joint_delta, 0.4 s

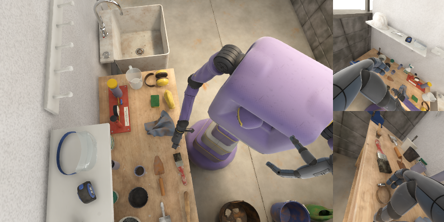R joints 1 23 -36 64 -1 -19 34, 347 -257 20, -1 0 -100, 99 17 -1, 68, tips 17 -2 106, 26 82 107, 7 82 107. L joints 110 37 -50 110 -71 91 -68, 323 66 850, -27 -75 -61, -91 0 41, 83, tips 17 11 104, 26 -92 107, 7 -92 107. Torso joints 711. Camera 593 -167 1463, -25 -19 -95, -61 79 0

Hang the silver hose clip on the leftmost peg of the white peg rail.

R504491503483495508501501t500500499i500500500m500500500
